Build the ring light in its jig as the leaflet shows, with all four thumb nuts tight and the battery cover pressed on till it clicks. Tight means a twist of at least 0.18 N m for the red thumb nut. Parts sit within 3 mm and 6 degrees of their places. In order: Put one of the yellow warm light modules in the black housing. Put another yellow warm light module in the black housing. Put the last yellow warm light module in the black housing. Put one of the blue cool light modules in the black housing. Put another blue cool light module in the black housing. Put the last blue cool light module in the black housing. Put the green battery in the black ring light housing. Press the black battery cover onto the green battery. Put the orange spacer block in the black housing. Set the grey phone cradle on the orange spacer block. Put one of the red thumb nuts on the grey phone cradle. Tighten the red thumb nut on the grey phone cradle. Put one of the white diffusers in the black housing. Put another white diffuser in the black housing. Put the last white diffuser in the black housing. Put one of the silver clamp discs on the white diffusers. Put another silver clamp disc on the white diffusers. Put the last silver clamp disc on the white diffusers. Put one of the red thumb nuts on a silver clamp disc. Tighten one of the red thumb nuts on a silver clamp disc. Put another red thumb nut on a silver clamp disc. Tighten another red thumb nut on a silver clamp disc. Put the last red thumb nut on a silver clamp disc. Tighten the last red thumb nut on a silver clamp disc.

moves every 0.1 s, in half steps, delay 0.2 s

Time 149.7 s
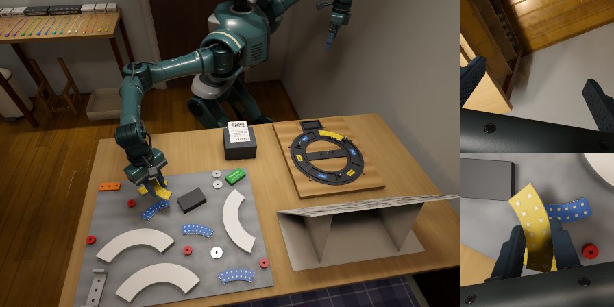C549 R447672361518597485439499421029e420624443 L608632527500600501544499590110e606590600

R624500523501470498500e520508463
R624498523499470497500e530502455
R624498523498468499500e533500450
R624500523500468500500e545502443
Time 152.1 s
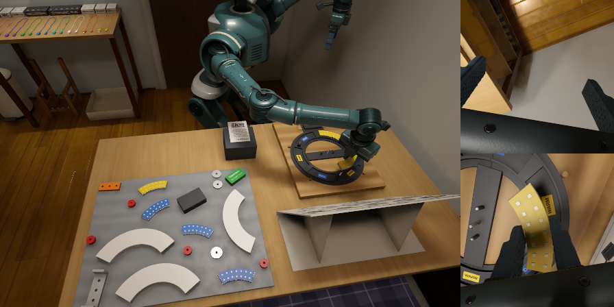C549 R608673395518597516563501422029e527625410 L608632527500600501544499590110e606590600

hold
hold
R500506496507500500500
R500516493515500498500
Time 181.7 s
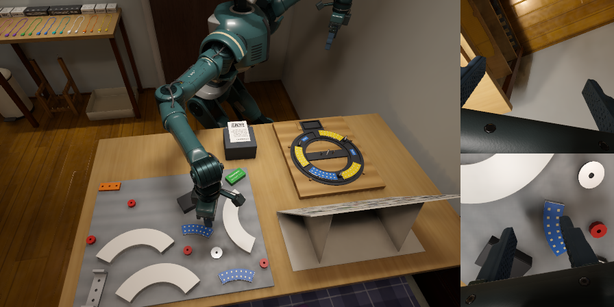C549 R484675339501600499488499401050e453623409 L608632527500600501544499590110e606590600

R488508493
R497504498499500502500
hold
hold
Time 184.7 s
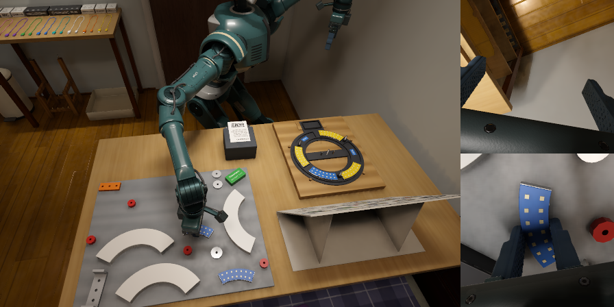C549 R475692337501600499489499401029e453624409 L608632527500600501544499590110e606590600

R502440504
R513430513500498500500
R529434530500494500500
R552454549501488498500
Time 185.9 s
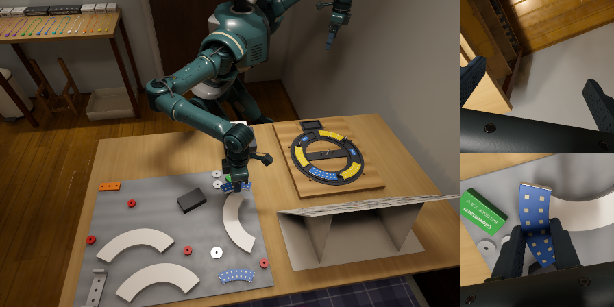C549 R508674369501600499515499401029e445621414 L608632527500600501544499590110e606590600

R592500588500478500500
R593500586501478498500
R591500585501480498500
R593500586503480499500
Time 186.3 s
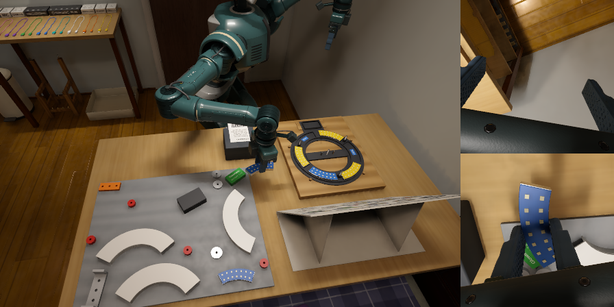C549 R528674389501600500532499405029e453623409 L608632527500600501544499590110e606590600

R591500585500480500500e586518471
R591500585500478500500e595516477
R591498585500478500500e605512483
R589500584500480500500e607514491
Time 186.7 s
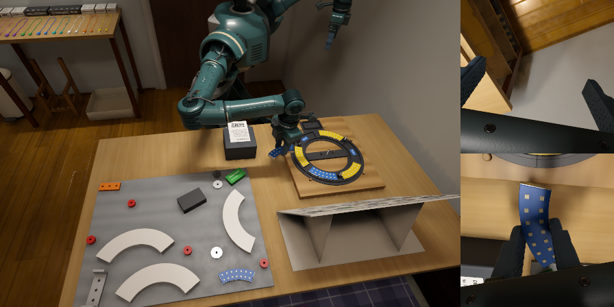C549 R549674409501600500546500411029e471628402 L608632527500600501544499590110e606590600

R590500587501480498500
R582502580501484498500
R570504565500490500500
R550506545500494500500
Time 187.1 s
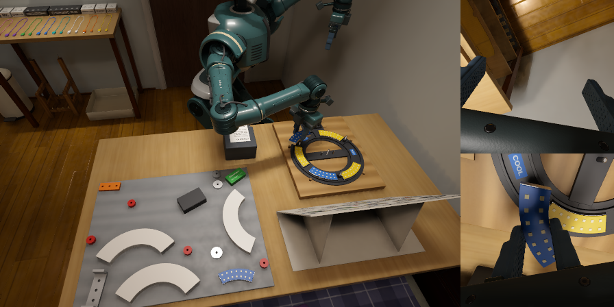C549 R568674428501600501559501420029e495631401 L608632527500600501544499590110e606590600

R526512526
R510512511
R503506502
hold
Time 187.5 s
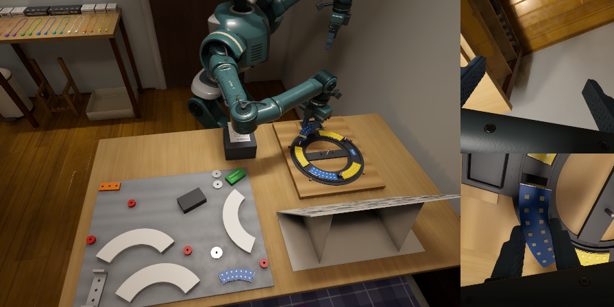C549 R577676436500600501562501422029e510633403 L608632527500600501544499590110e606590600

R500500500
hold
R499504502499500494500
R499512502497500486500
R497520501496500483500
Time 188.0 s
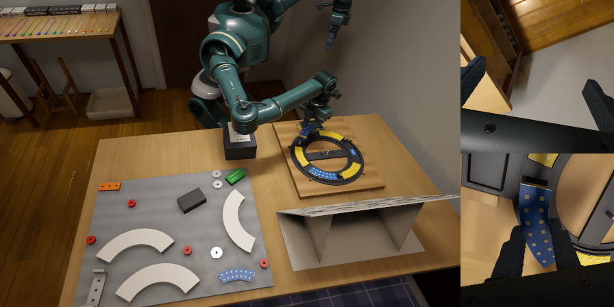C549 R577676437501600501562501422029e510633403 L608632527500600501544499590110e606590600

R497526501497500486500
R500528500
R500526500499500497500
R500522500
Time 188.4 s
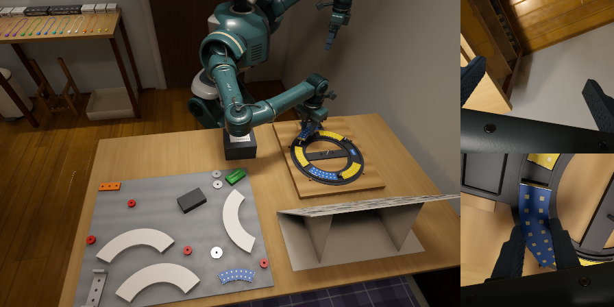C549 R577680437511599499562492422029e505635402 L608632527500600501544499590110e606590600

R500516500
R500510500
R497506501
R496504500502498501500
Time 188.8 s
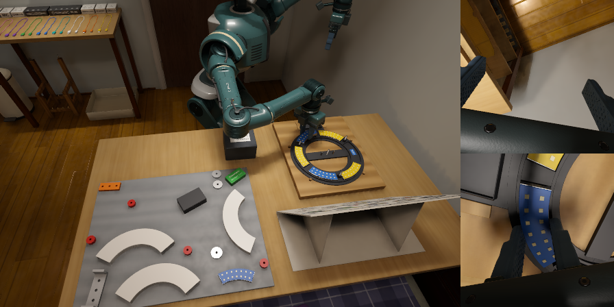C549 R577685437512599498562491422029e504637402 L608632527500600501544499590110e606590600

R497504498506496506500
R499504497507498511500
R501504498504498512500
R502506501501500510500
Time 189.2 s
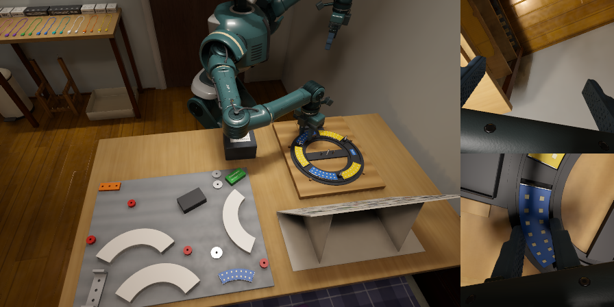C549 R576686437511599500563494423029e504637402 L608632527500600501544499590110e606590600

R502506501497502508500
R502504501497502505500
hold
hold
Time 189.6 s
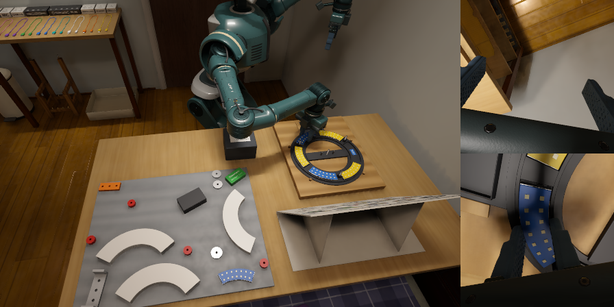C549 R577687437502600502563500423029e508638403 L608632527500600501544499590110e606590600

R500502500500500500540
R500502500500500500540
R500502500500500500540
hold
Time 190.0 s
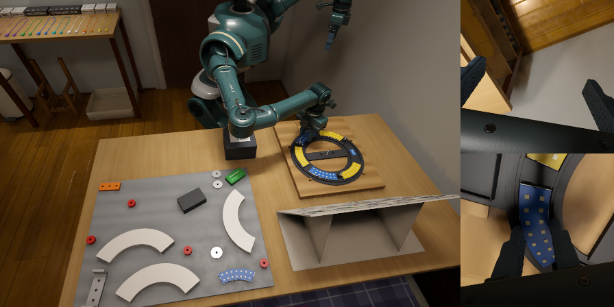C549 R577688437501600501563500422030e508638404 L608632527500600501544499590110e606590600

hold
hold
hold
hold
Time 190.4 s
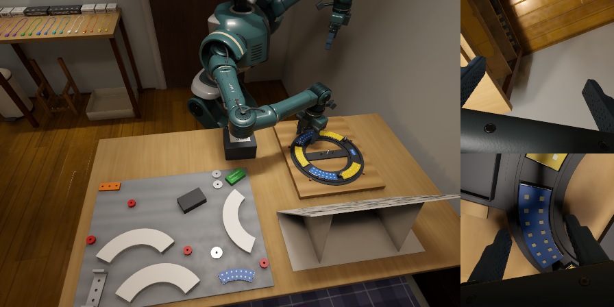C549 R577688437501600501563500422066e508638404 L608632527500600501544499590110e606590600

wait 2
R500498500
R500490500
R500478500
R500454500501500498500
R499434497
